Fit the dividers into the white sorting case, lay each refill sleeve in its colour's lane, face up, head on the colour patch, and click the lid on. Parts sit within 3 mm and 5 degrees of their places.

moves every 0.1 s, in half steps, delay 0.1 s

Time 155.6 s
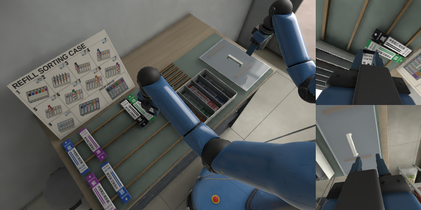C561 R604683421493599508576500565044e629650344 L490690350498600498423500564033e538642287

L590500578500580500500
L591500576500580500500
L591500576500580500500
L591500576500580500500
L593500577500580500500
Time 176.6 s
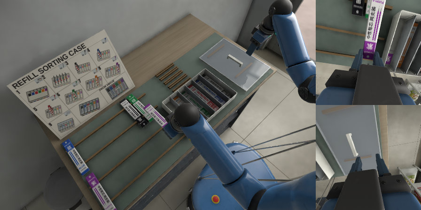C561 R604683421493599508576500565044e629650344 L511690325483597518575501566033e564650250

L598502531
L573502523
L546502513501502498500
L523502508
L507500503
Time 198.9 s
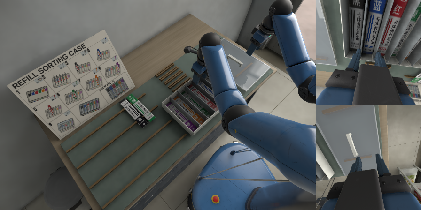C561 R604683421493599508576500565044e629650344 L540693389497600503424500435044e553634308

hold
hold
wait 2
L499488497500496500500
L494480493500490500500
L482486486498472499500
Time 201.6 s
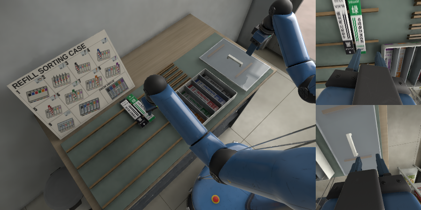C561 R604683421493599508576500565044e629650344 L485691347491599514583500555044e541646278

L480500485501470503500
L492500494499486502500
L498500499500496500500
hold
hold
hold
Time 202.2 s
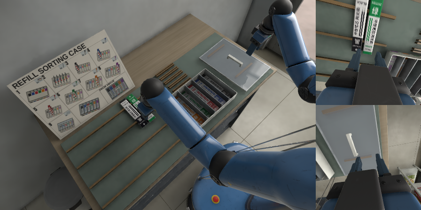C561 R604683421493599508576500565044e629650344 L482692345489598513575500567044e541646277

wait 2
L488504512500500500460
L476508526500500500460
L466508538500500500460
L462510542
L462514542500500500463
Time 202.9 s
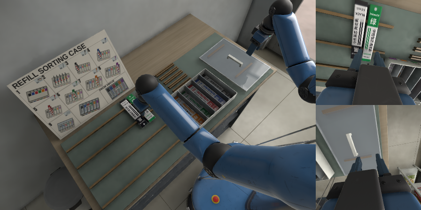C561 R604683421493599508576500565044e629650344 L475694352489599513575500567023e535642285

L466518538
L479524524
L492526508
L498520499
L500510500
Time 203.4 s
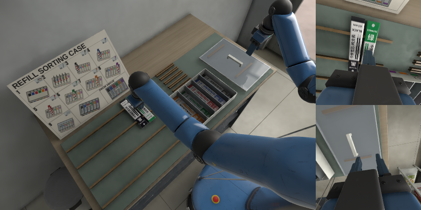C561 R604683421493599508576500565044e629650344 L470700358489599513575500567000e530638290

L500504500
hold
L504504502
L508504506
L510504507
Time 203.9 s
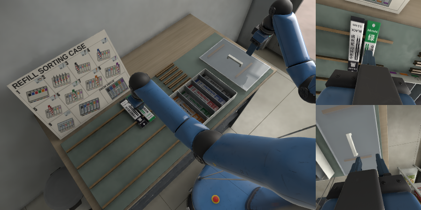C561 R604683421493599508576500565044e629650344 L471700358489598513575500567000e530638290

L510504507
L510504507
L510504507
hold
L502502501
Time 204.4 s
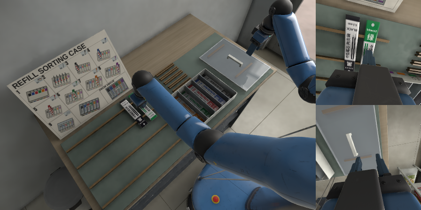C561 R604683421493599508576500565044e629650344 L473700360489599513575500567000e531638291

L500488500
L503472497500500500540
L513466484500500500540
L529470467500500500540
L542478453500500500540
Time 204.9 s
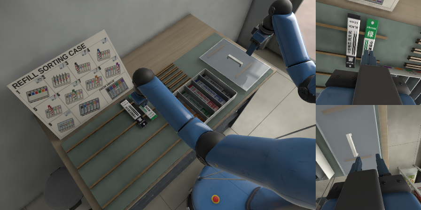C561 R604683421493600507576500565044e629650344 L476694356489599513575500566017e534641287

L544486449500500500527
L535492459
L525494472
L513498486
L504500495
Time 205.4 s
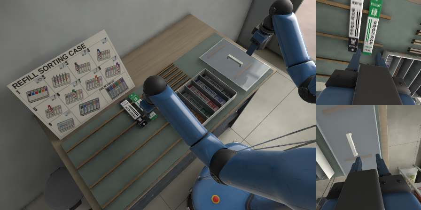C561 R604683421493599508576500565044e629650344 L485691347488598513575500566044e542646278

hold
hold
hold
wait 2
L500516500
L499532497
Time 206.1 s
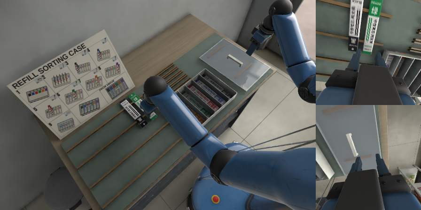C561 R604683421493599508576500565044e629650344 L485693347489598513575500566044e542646278

L499540497
L501540498
L501530498
L500516500
L500506500
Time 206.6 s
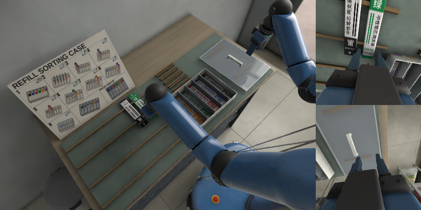C561 R604683421493599508576500565044e629650344 L485702346489599513575500566044e542646277

hold
hold
L500500500500500500460
L500500500500500500460
L500498500500500500460
L500498500500500500462
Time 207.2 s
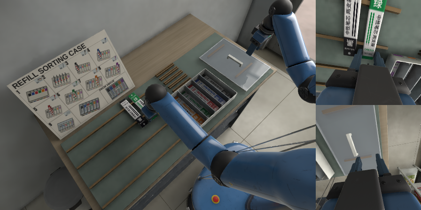C561 R604683421493599508576500565044e629650344 L485702346489599513575500566033e542646277

hold
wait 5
L500480500
L502458501500504500500
L508446506500518500500
L516444513500536500500
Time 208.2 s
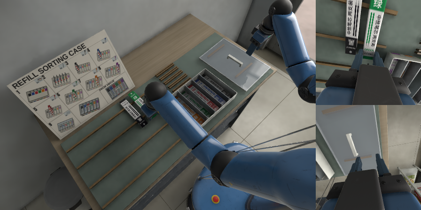C561 R604683421493599508576500565044e629650344 L485696347489598513577500564033e542646277

L525464522498558499500
L532488527498574499500
L536498528498582499500
L534500528500584500500
L536500528500584500500
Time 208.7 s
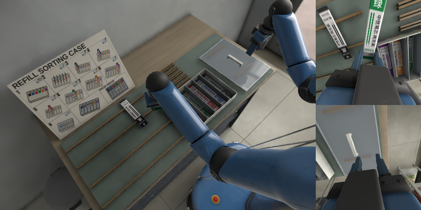C561 R604683421493599508576500565044e629650344 L493690353499599516600500505033e541645281

L536500527498584499500
L535500526500586500500
L535500526500586500500
L535500526499584502500
L535500526499584502500
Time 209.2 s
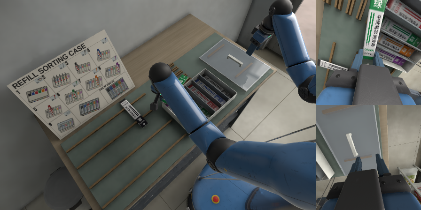C561 R604683421493599508576500565044e629650344 L503690361510599511572500431033e540642288

L534500523500584500500
L534500523500584500500
L533498525500584500500
L531500524499584502500
L531500524501584503500
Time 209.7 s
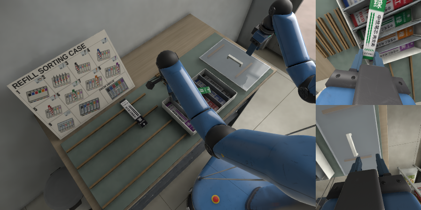C561 R604683421493599508576500565044e629650344 L512690368515599500499500400033e540638297

L530500526502584501500
L529500523500580500500
L525498522500572500500
L519498517502554501500
L511500509502532501500
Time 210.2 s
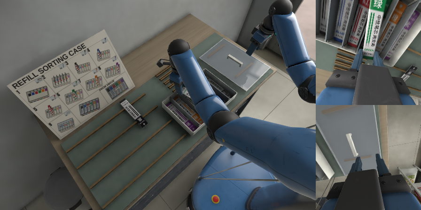C561 R604683421493599508576500565044e629650344 L520690374510599491432500427033e542634305

L506500502500516500500
hold
hold
hold
hold
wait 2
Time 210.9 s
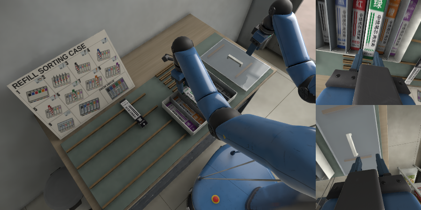C561 R604683421493599508576500565044e629650344 L521690375509599490424500435033e542634305

L503502497508500508500
L504506495516500513500
L506508492520500515500
L506508492519500517500
L504508495512500512500
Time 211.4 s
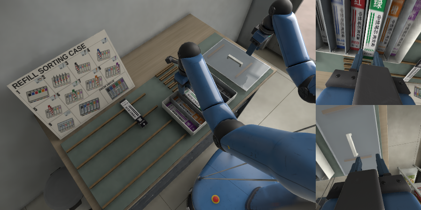C561 R604683421493599508576500565044e629650344 L522692373497600503424500435033e547640296

L503508499
hold
L500502500500500500514
L500500500500500500511
hold
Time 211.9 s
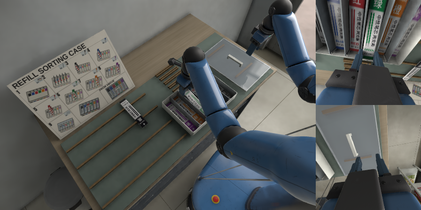C561 R604683421493600507576500565044e629650344 L522693373495600505424500434033e548641294

hold
hold
hold
hold
hold
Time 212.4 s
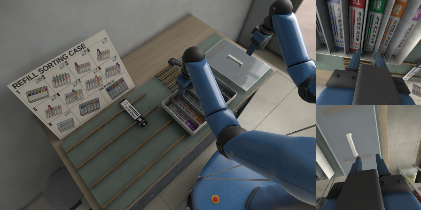C561 R604683421493599508576500565044e629650344 L522693373495600505424500434044e548641294

hold
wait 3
L496490498500498500500
L493480497500490500500
L480484496498472499500
L465496496499454497500
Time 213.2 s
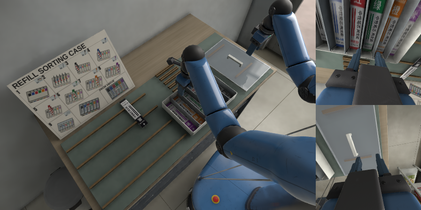C561 R604683421493599508576500565044e629650344 L520690373495600504432500427044e547641295

L449500493498438495500
L441500490496424494500
L437500490498418495500
L437502490500418496500
L436500492501418494500
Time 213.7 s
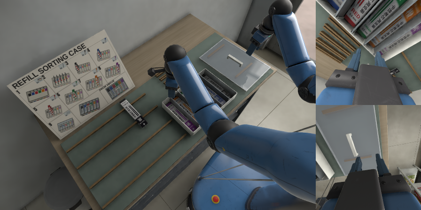C561 R604683421493599508576500565044e629650344 L504691371499600500496500400044e539637298

L438500493501418494500
L438500493502416494500
L436500492502416494500
L435500494504418495500
L435500494504418495500
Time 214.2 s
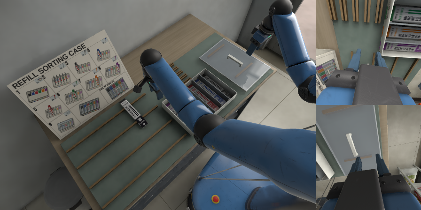C561 R604683421493599508576500565044e629650344 L486691369504600504569500427044e529632300

L436500492506416496500
L435500494505416498500
L435500494505418498500
L433500495506418501500
L433500493508418501500
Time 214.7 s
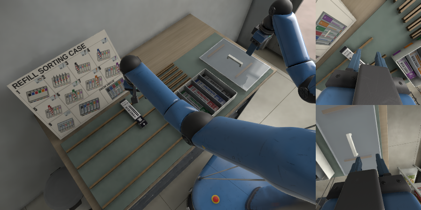C561 R604683421493599508576500565044e629650344 L468691367500599512600500499044e520628300

L433500493507418503500
L438500493506424502500
L446500494506432502500
L460498496503450503500
L476498496501470503500
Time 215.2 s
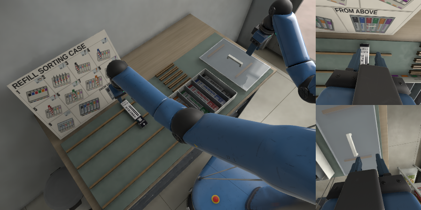C561 R604683421493599508576500565044e629650344 L452692365490599513579500561044e514623301

L488498497502486501500
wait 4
L500500500
hold
hold
L501514498
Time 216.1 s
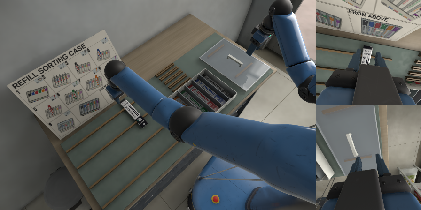C561 R604683421493599508576500565044e629650344 L451692365489598514575500566044e514623301

L502530496
L502538496
L501540498
L500530500
L500516500
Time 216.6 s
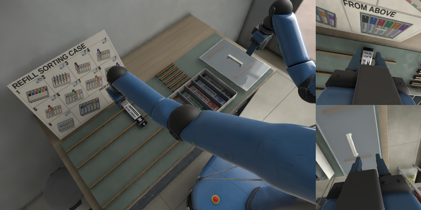C561 R604683421493599508576500565044e629650344 L451701364489598513575500566044e512621303

L500508500
hold
hold
L500498500500500500460
L500498500500500500460
L500498500500500500460
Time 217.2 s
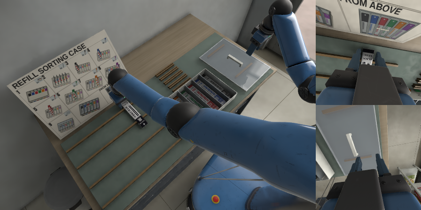C561 R604683421493599508576500565044e629650344 L451702365489598514575500566044e512620303

hold
L501500498500500500460
hold
L500500500
hold
hold
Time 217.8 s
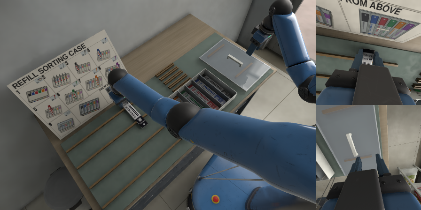C561 R604683421493599508576500565044e629650344 L451702365489598513575500566033e512620303

hold
hold
L502482501
L506460502
L525446508
L549444517
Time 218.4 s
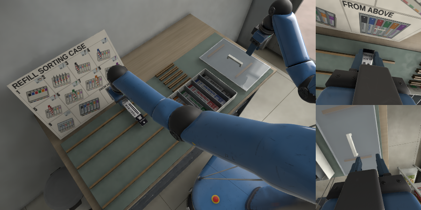C561 R604683421493600507576500565044e629650344 L453694366488598514575500566033e515624301

L580464526
L604488536500500500500
L613500540
L613500540
L614502538502500501500
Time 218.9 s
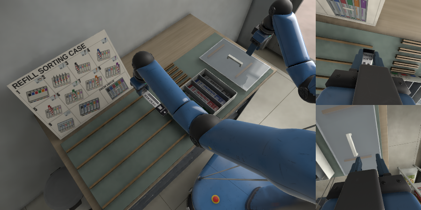C561 R604683421493600507576500565044e629650344 L480690375488598514575500566033e531633300

L612502537
L612502537
L612500539500502500500
L612500539
L612500539502500501500
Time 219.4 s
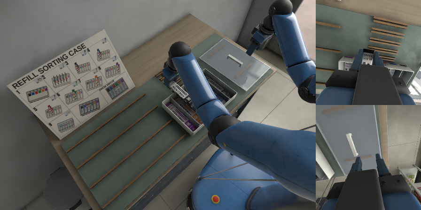C561 R604683421493599508576500565044e629650344 L514690387487598515576501565033e545637301

L612502537
L610500537
L606500537
L599500534502500501500
L574500525
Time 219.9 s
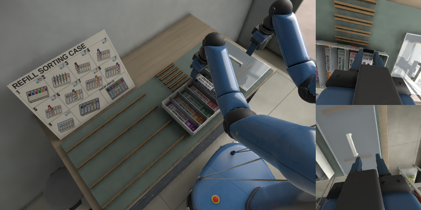C561 R604683421493599508576500565044e629650344 L541690396486598515575501566033e556634307

L546498515
L521500507
hold
hold
hold
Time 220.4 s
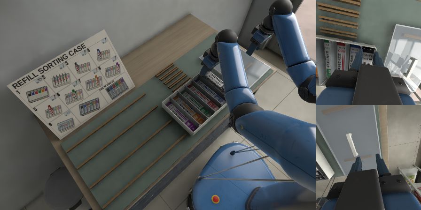C561 R604683421493599508576500565044e629650344 L547691398486598516575500566033e558633309

hold
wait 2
L502498496508500506500
L505500493516500513500
L508502491521500518500
L508500492521500518500
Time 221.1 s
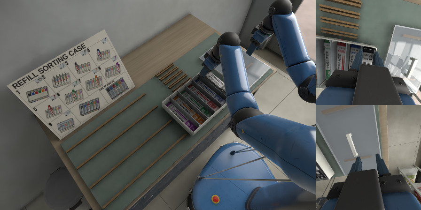C561 R604683421493600507576500565044e629650344 L548691397480595523575500566033e561638302

L504504495514500513500
L501506498
L500504500502500501500
L500502500500500500514
L501500498500500500511
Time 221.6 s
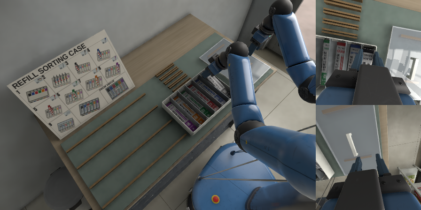C561 R604683421493599507576500565044e629650344 L549691396472591532575500566033e562640298

hold
hold
L500500500
hold
hold
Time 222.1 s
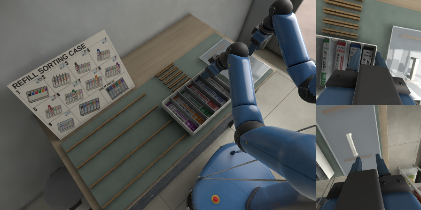C561 R604683421493599508576500565044e629650344 L549691396472591532575500566044e562640298

hold
hold
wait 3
R485506500498498499490 L499478497
R468512499495498496500 L493460491
R449518498492498492500 L474458469497500497500
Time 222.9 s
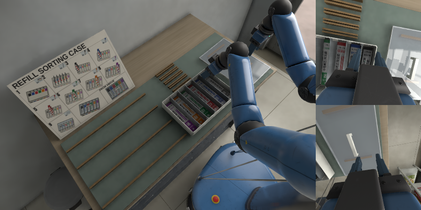C561 R602684421494600506575500566044e628650345 L549688396473591532575500566044e562641297

R434522496491496492500 L452464445493500495500
R443518495492496494500 L433480423491500492500
R462512497495498496500 L422496408489500491500
R483504499 L418502402489500491500
R496500500 L418502402489500491500
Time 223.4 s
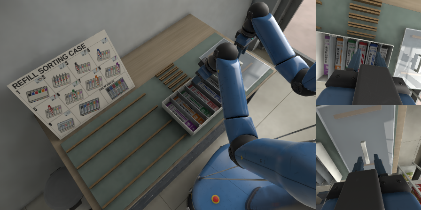C561 R589689420501600500574500567034e624649351 L533682377479594525576500565044e555646283

L420502402488500493500
L420504402488500493500
L418504402489498491500
L418502402489498491500
L418502402489500491500
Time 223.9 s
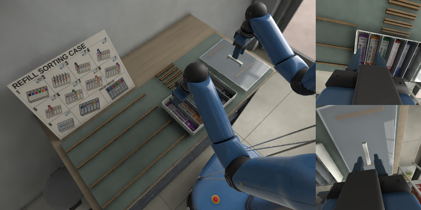C561 R589689421500600500574500567034e624649351 L510683350487598516575499566044e552649271

L418502402488500493500
L418502402488500493500
L418502402487500490500
L421502405489500491500
L427500412490498493500
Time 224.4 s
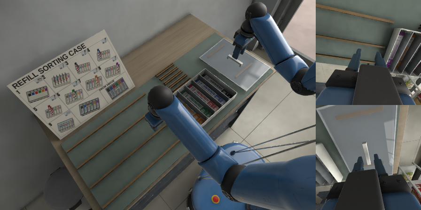C561 R589689420500600500574500567034e624649351 L488683323497600506576499565044e546648268

L444500432491498496500
L464500456493500497500
L483500479
L493500495
hold
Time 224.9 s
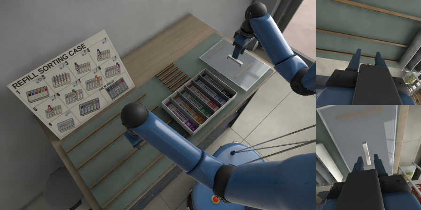C561 R589689420500600500574500567034e624649351 L477683310500600500576500566044e541648268

hold
R497514497
R495530496
R497540497
R499542497
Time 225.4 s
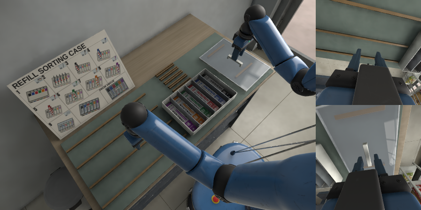C561 R588694420500600500574500567034e624649350 L477683310500600500575500566044e541648268

R499532497
R500516500
R500506500
hold
hold
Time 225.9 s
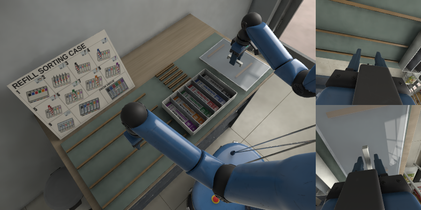C561 R588700420500600500574500567034e624649349 L477683310500600500575500566044e541648268

R500500500500500500466
hold
hold
hold
hold
R500498500
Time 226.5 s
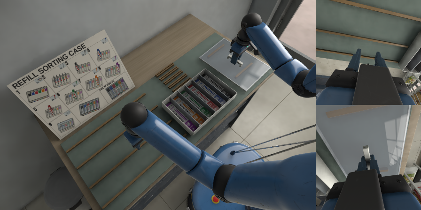C561 R588700420500600500574500567013e624649349 L477683310500600500575500566044e541648268

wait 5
R500496500
hold
hold
hold
R501478498
R498456495500496500500
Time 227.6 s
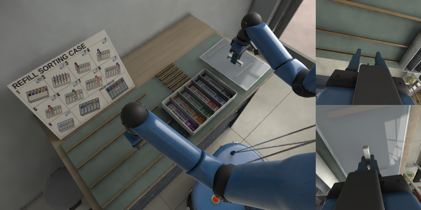C561 R588699420500600500574500567013e624649349 L477683310500600500575500566044e541648268

R484444482500486500500
R469444467500472500500
R448464443500454500500
R429488422500440500500
R421500411499430502500
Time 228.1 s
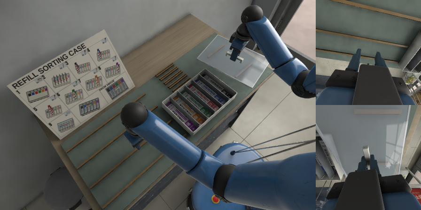C561 R579687410500600500552499585013e624650346 L477683310500600500575500566044e541648268

R418500408497426501500
R416500407497426501500
R414502406499426502500
R414502406499426502500
R416500407500426500500
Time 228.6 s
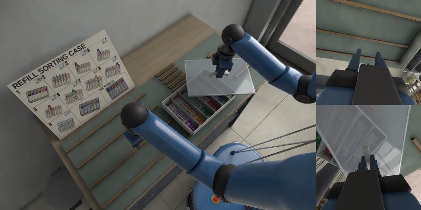C561 R556688384500600500484500599013e620650343 L477683310500600500575500566044e541648268

R423500415500434500500
R435500428497444501500
R452500449497458501500
R470500468499474502500
R487500486499488502500
